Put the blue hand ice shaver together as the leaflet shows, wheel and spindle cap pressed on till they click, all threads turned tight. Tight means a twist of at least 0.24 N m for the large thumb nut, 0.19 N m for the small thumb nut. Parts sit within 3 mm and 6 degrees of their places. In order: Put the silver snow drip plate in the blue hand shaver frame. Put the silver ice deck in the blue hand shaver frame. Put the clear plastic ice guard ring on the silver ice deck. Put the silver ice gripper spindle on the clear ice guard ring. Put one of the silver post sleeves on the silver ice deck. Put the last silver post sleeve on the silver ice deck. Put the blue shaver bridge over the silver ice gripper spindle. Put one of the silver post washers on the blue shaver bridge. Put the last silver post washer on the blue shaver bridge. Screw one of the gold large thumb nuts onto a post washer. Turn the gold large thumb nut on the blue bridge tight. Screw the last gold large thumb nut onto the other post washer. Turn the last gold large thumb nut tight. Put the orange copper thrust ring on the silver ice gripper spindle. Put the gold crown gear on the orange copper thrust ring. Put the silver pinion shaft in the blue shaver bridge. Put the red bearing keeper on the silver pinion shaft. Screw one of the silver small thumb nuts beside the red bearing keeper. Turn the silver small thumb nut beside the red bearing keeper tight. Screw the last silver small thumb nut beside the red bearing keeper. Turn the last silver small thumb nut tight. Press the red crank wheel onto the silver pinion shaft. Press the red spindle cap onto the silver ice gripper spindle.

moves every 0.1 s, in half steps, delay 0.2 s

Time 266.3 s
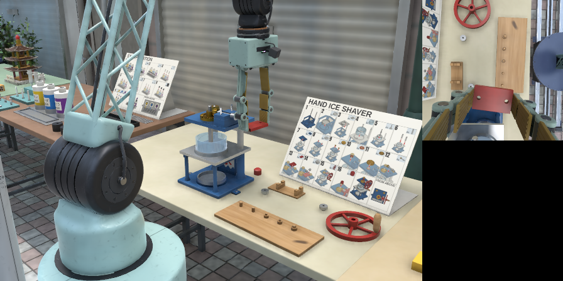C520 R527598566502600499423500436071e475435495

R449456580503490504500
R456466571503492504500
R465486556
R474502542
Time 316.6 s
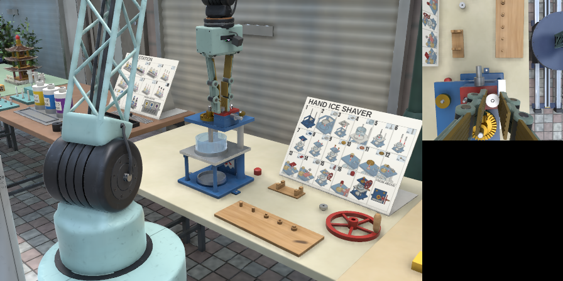C520 R505595589500600500415500447023e467437505

R500500500500582500500
R500500500500582500500
R500498500500582500500
R500498500500580500500
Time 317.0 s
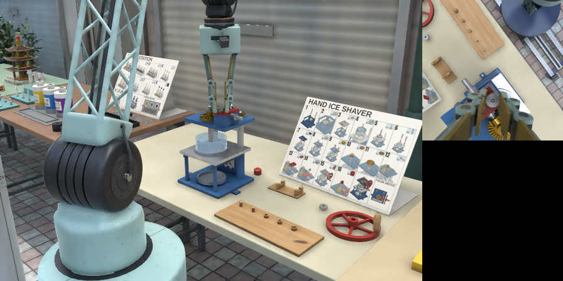C520 R505595589500600500400500506023e467437505

R500498500500560500500
R500500500500538500500
R500500500500530500500
R500500500500528500500
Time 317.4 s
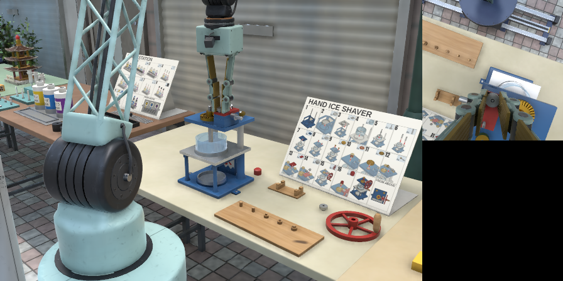C520 R505595589500600500418500557022e467437505

R500500500500528500500
R500500500500498500500
hold
hold
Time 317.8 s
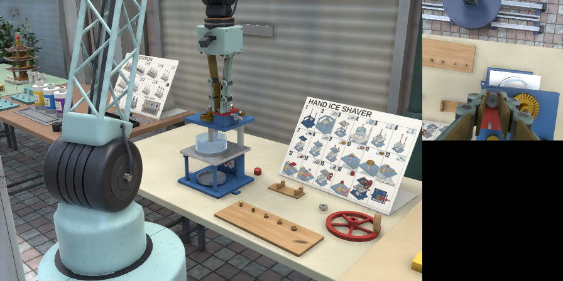C520 R505595589500600500432500573022e467437505

hold
hold
R500500500500526500500
R500500500500554500500
R500500500500568500500
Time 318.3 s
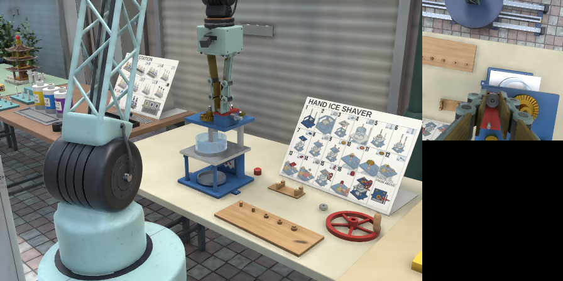C520 R505595589500600500428500569022e467437505

R500500500500568500500
R500500500500568500500
R500500500500570500500
R500500500500570500500
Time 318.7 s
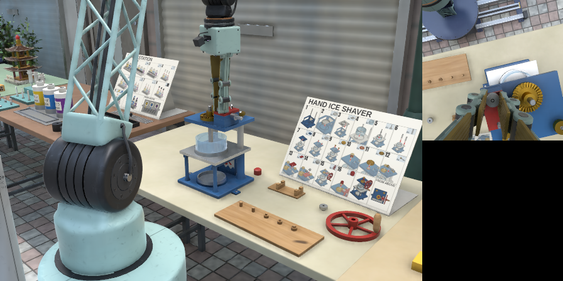C520 R505595589500600500463500593023e467437505

R500500500500564500500
R500500500500540500500
hold
hold
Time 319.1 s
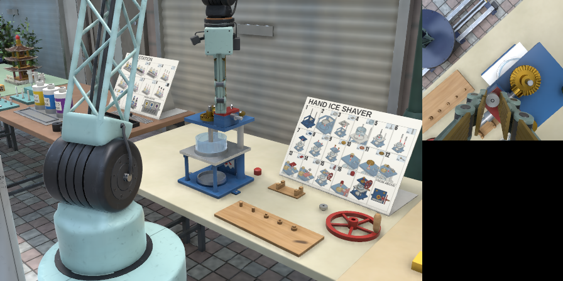C520 R505595589500600500512500599024e467437505

hold
R500500500500500500514
hold
hold
hold
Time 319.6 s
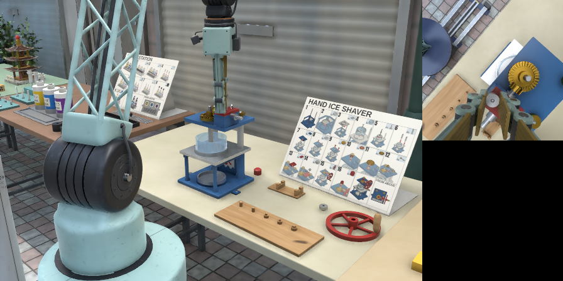C520 R505595589500600500518500598023e467437505

hold
hold
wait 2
R500482500
R502464500500500500507
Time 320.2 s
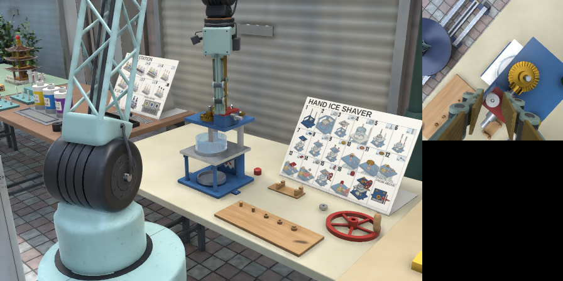C520 R505595589500600500518500598037e467437505

R507448496
R515450495500498500500
R528466486500494500500
R543488481500490500500
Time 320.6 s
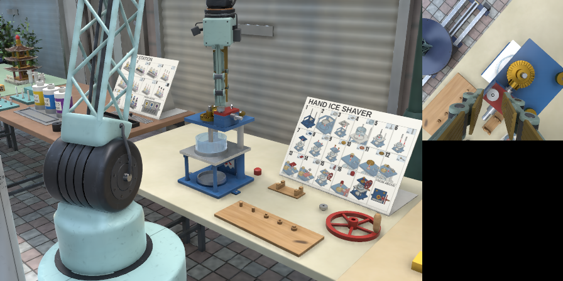C520 R506587589500600500518500598037e466435501

R566514474498476500500
R582532464498460500500
R588544463500446500500
R582546462500436498500
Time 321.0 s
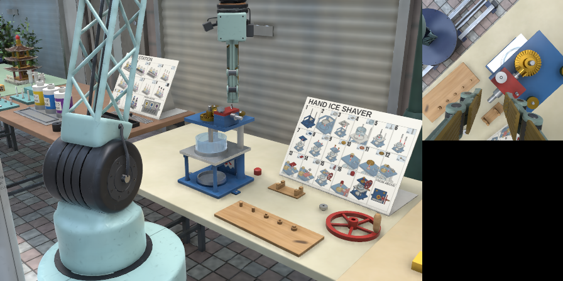C520 R517586584499600500505500600044e469435498

R575556468499432496500
R569566469499430496500
R566572472499430496500
R561574471501430496500
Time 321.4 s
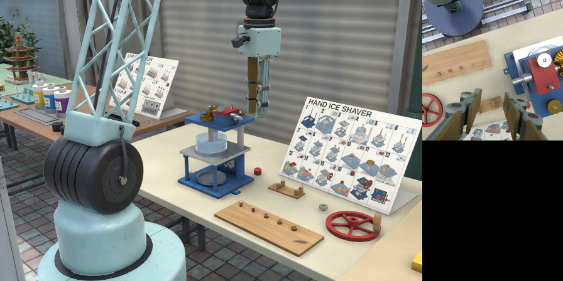C520 R536599576498600500453499588044e483440502

R562576473501430496500
R564576472501430496500
R564578472499428496500
R564580472501428496500
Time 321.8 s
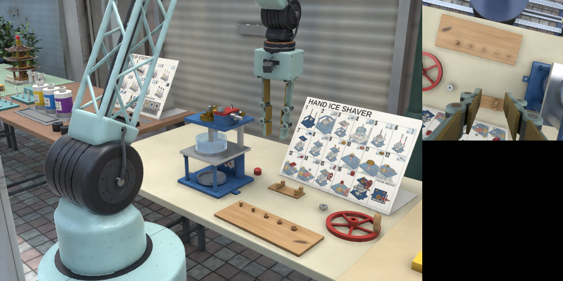C520 R548613571498600500419498558044e492444506

R564580472501428496500
R564578472501428496500
R564578472501428496500
R566582472501432496500
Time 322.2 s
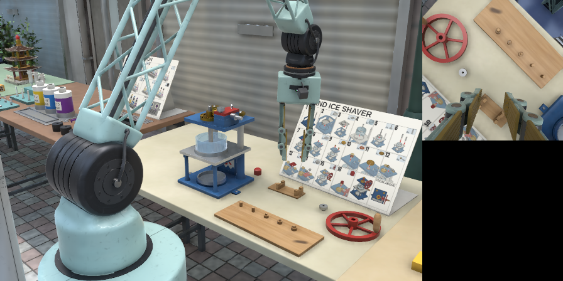C520 R561629565498600500400498509044e507453512

R565584470501440496500
R560576473501458496500
R550562477501476494500
R536544486499488494500
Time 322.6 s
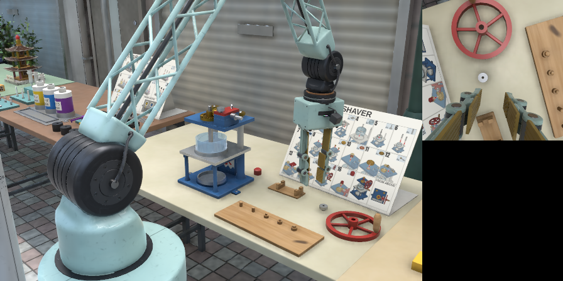C520 R575647559498600500407498462044e523464515

R523528491
R511514496
hold
hold
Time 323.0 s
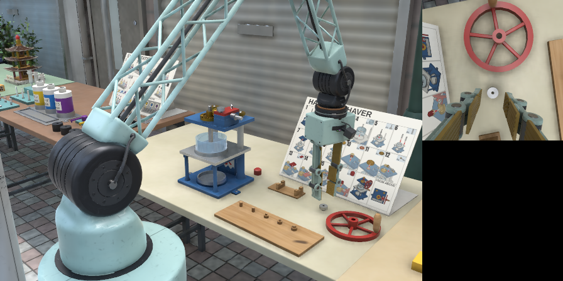C520 R582655556499600500411499455044e532471517

hold
R498514500
R498530500
R500542500
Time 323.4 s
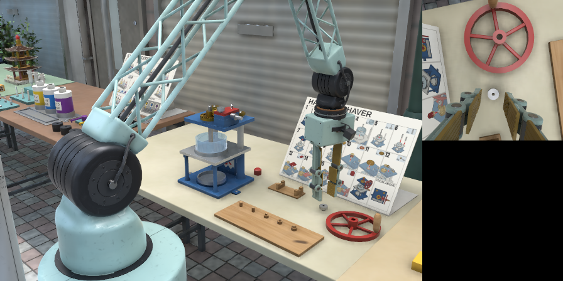C520 R582655556500600500411500455044e532471517

R500540498502500500500
R500532498
R500522500
R500508502
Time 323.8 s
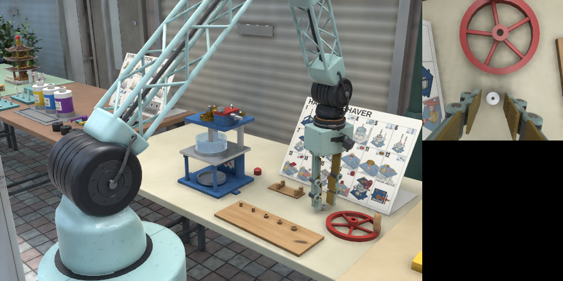C520 R582664556500600500411500455044e536476520

hold
hold
R500500500500500500460
R500500500500500500460
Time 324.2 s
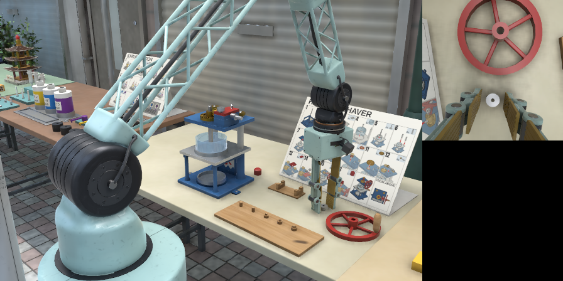C520 R582666556500600500411500455044e537478521

R500500500500500500460
hold
R500500500500500500466
hold
hold
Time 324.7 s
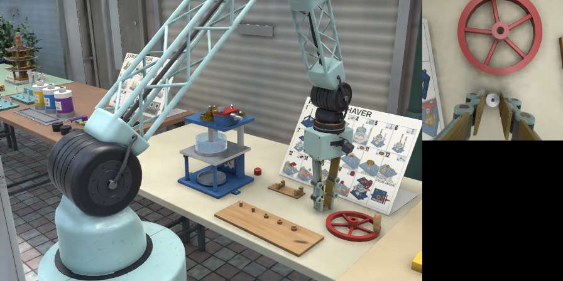C520 R582666556500600500411500455024e537478521

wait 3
R500488500
R500474500
R496456501
R491442506500496500500
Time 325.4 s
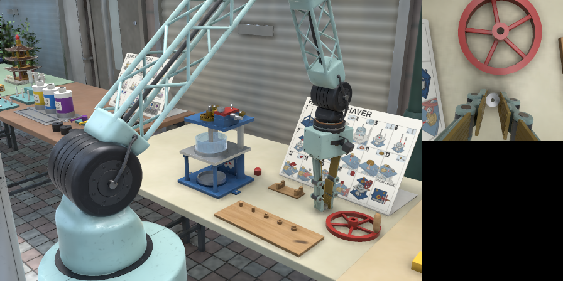C520 R582664556500600500411500455023e537477520

R473426516498484500500
R452416526498470500500
R438414536498452500500
R431412539498436502500
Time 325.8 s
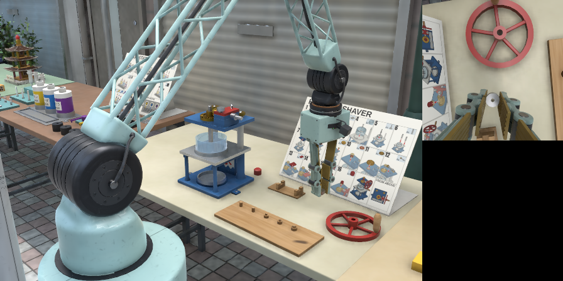C520 R578651558501600501414501448023e529469517

R427412542499428504500
R427410542499424504500
R427412542499424504500
R427412540499424504500
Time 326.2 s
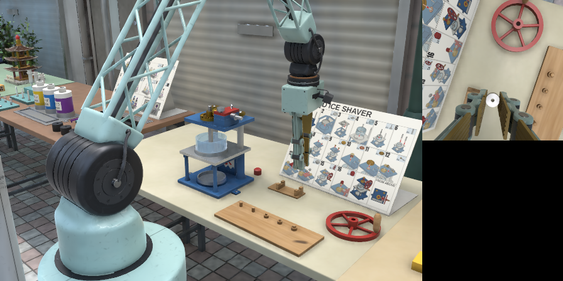C520 R563632566502600500447501415023e511456514

R429412541499424504500
R429410541499422504500
R429412543499422504500
R427414542499424504500
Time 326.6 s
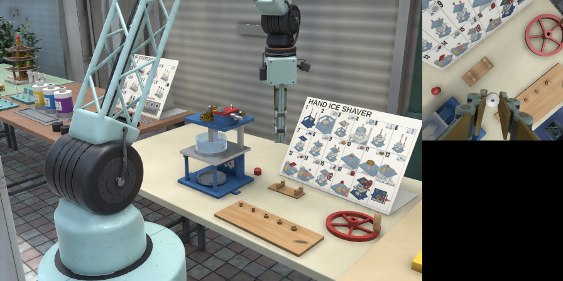C520 R548612575502600500501500400023e494447510

R425422542499426504500
R424428545499430504500
R420444547501442506500
R420458547501456506500
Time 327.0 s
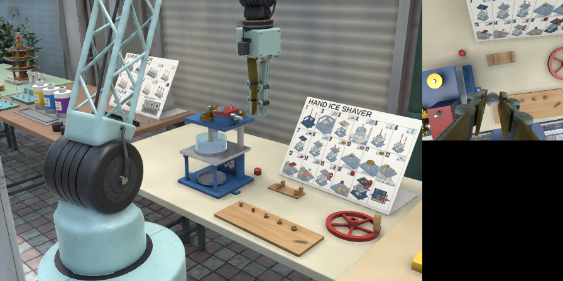C520 R532595583502600500554499416023e480440505

R431472541501472504500
R443482532501484504500
R460492525
R477496515501498504500
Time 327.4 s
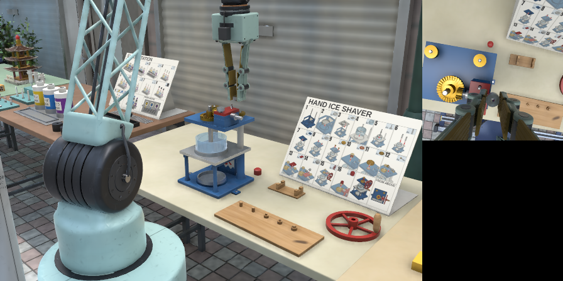C520 R515586593501600500576499435023e470437504

R489500508
R496500503
hold
hold
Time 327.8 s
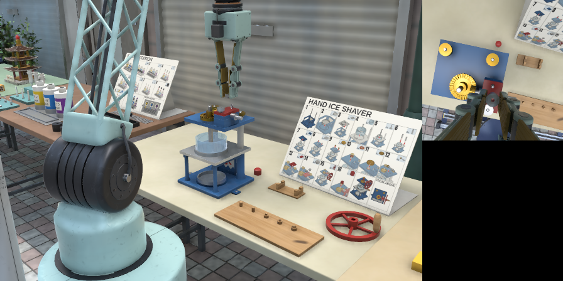C520 R512585595500600500577500436023e469437505

R506510511
R512522520
R512526520
R506522509
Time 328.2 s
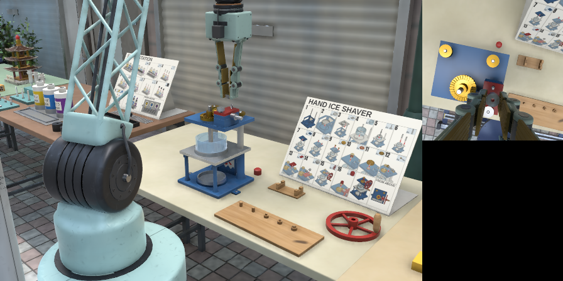C520 R513586596500600500577500436023e469438506

R503512504
hold
hold
hold
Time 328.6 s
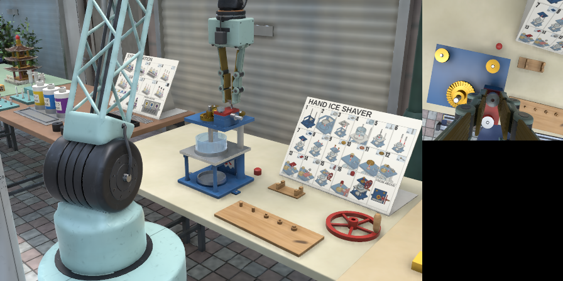C520 R514591598500600500577500436023e472440510

hold
R500502500
R500504500
R500506500
R500506500
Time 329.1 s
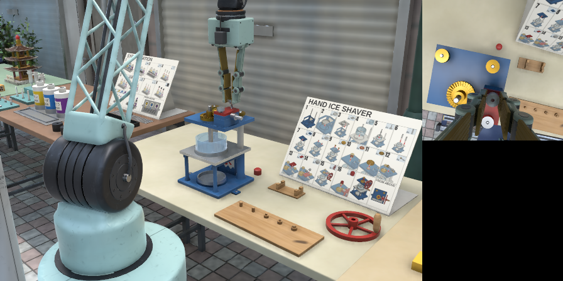C520 R514591598500600500577500436023e472440510

R500508500
R500508500
R500510500
R500508500
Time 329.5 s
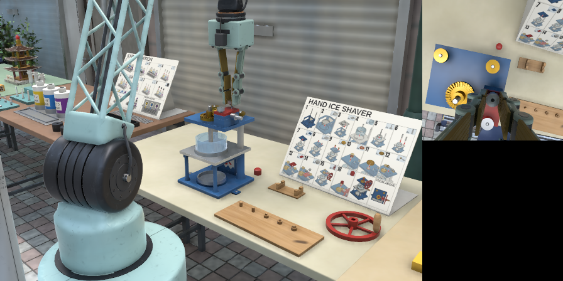C520 R514592598500600500577500436023e472440511

R500508500
R500506500
hold
hold
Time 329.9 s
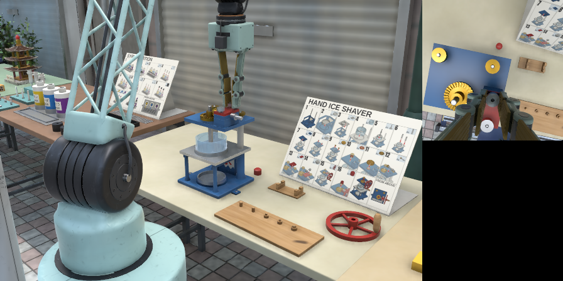C520 R514594598500600500577500436023e473441512

R500504500
R500506500500506500500
R500506500500534500500
R500506500500564500500
R500506500500580500500
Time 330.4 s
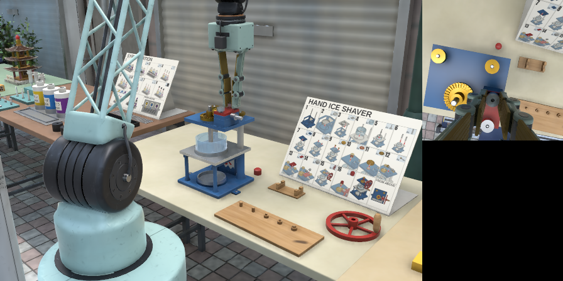C520 R514594598500600500574500433023e472441512

R500506500500584500500
R500506500500584500500
R500504500500584500500
R500504500500584502500
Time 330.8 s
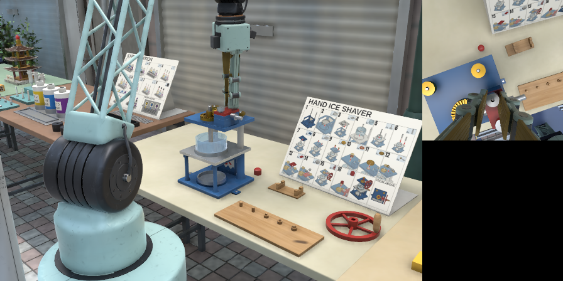C520 R514594598500600500525500403022e472441511

R500504500500584502500
R500504500500584500500
R500504500500584500500
R500504500500584500500
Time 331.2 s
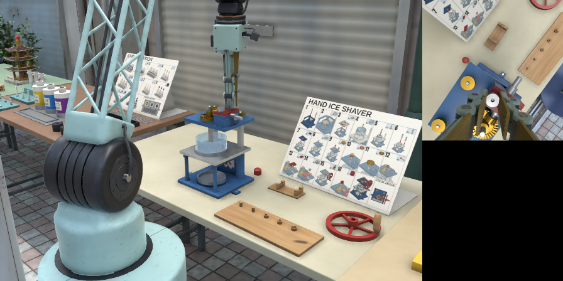C520 R514594598500600500464500407022e473441511

R500504500500584502500
R500504500500584500500
R500504500500584500500
R500504500500584500500
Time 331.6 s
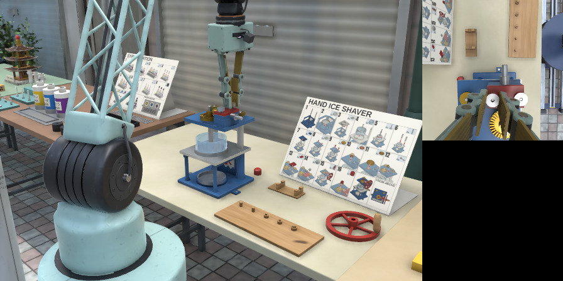C520 R514594598500600501416500445022e472441511

R500504500500584502500
R500504500500584502500
R500504500500584500500
R500504500500584500500
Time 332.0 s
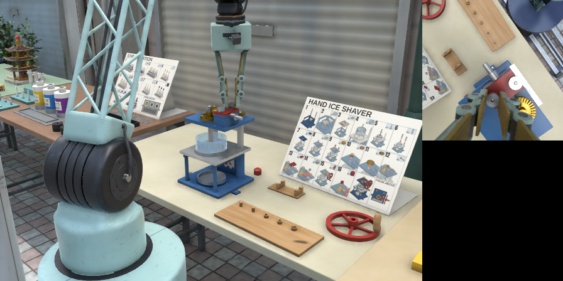C520 R514594598500600500400500504022e472441512

R500504500500584502500
R500504500500584502500
R500504500500584500500
R500504500500584500500
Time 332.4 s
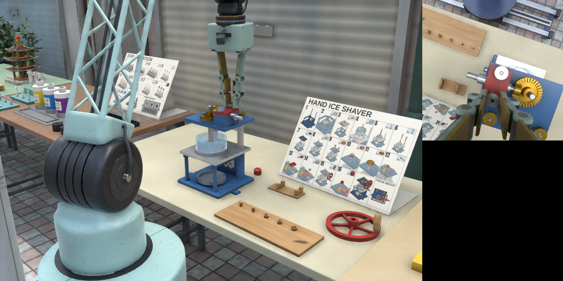C520 R514594598500600500421500562022e472441512

R500504500500584500500
R500506500500584500500
R498506500500582500500
R500506500500584502500
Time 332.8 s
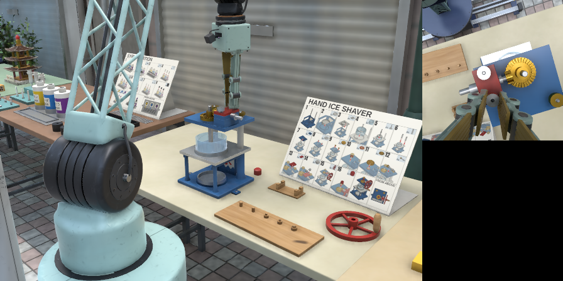C520 R514594598501600500472500596022e472441512

R500506500500584500500
R500506500500584500500
R498506500500584500500
R498506500502584502500
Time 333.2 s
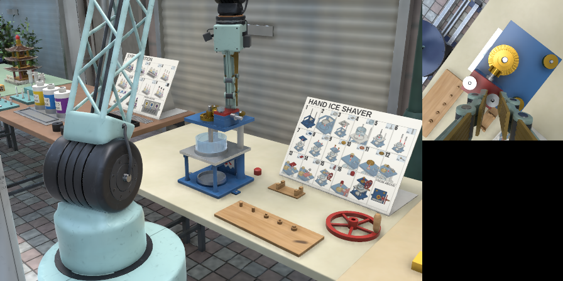C520 R514594598501600500533500595022e473441512

R498506500500584500500
R500506500500584500500
R500506500500584500500
R500506500502584502500
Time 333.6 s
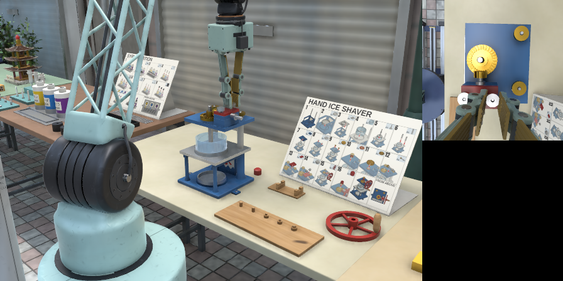C520 R514594598500600499582500558022e473441512

R498506500500584500500
R498506500500584500500
R500506500500572500510
R500506500500542500500
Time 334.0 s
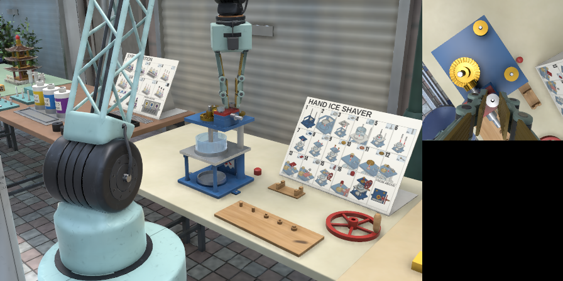C520 R514594598500600500600500499022e473441512

hold
hold
hold
hold
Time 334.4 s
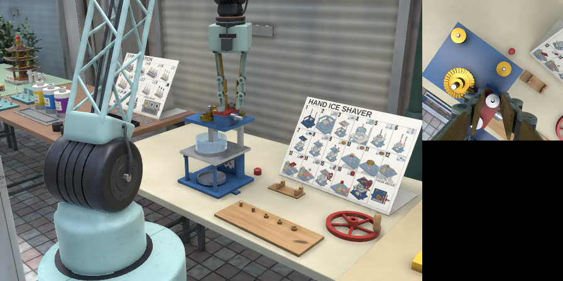C520 R514595598500600499596500473032e473441512

R500500502500490500500
R500500502500460500500
R500500500500430500500
R500498498500418500500
R500498500500416500500
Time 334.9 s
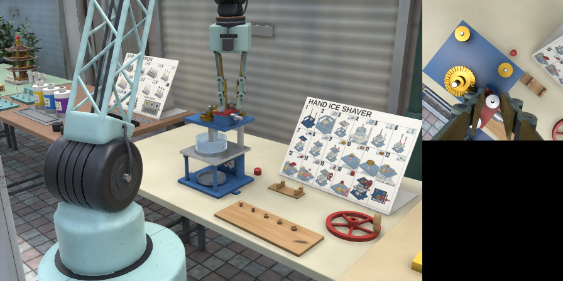C520 R514595598500600499599500486032e473441512

R500500500500416500500
R500500502500416500500
R500500500500418500500
R500500500500418500500
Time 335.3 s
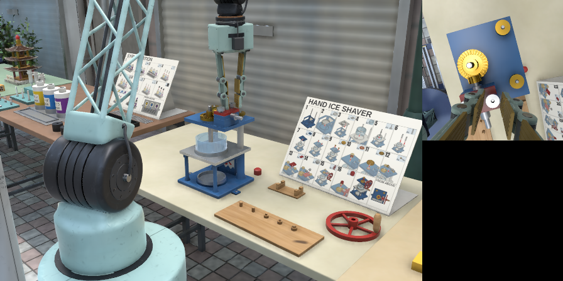C520 R514595598500600500589500546032e472441512

R500500500500418500500
R500498500500418500500
R500498500500418500500
R500500500500418500500
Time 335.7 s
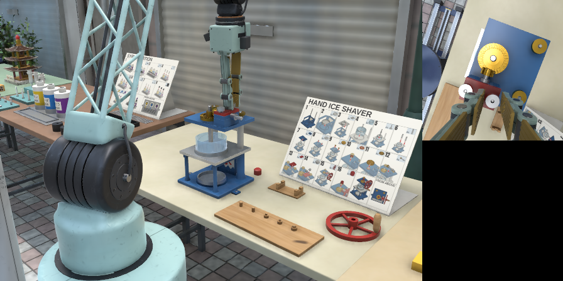C520 R514595598501600500545500589032e472441512

R500500500500418500500
R500500500500418500500
R500500500500416500500
R500500502500416500500
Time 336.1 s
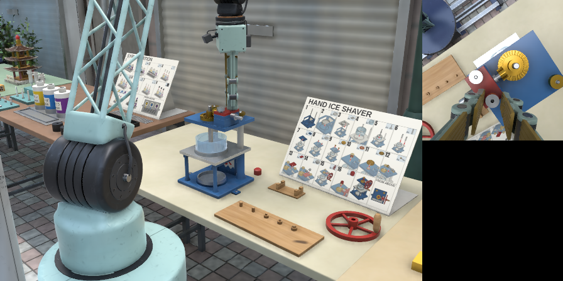C520 R514595598500600500486500599032e472441512

R500500500500418500500
R500498500500418500500
R500500500500418500500
R500500500500418498500
